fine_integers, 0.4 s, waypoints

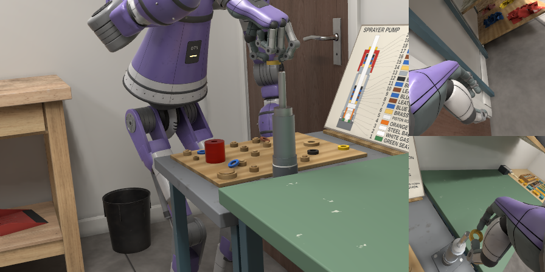R 644 -262 1021, -3 14 -99, 98 20 0, 12, tips 17 28 107, 17 64 108, 6 45 63, -10 43 56. L 197 277 435, 0 0 -100, -100 1 0, 34, tips 15 -22 124, 21 -72 125, 4 -71 126, -12 -72 122. Base. Camera 1365 -990 1121, -78 59 -22, 62 78 -7
64446,-26238,102104,-19129,-23479,-1286,1178,1743,2758,10719,1749,6398,10846,629,4473,6265,-986,4300,5566,19718,27654,43450,-22144,22279,26,3423,1522,-2234,12443,2099,-7175,12534,413,-7139,12555,-1244,-7210,12164,0,0,0

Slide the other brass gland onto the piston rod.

65269,-26630,101644,-19245,-23525,-1322,0,1724,3242,10462,1867,5756,10559,627,4495,6332,-982,4221,5639,19710,27641,43463,-22144,22278,13,3442,1476,-2245,12487,2093,-7122,12537,415,-7153,12560,-1248,-7254,12167,-8,-5,-4
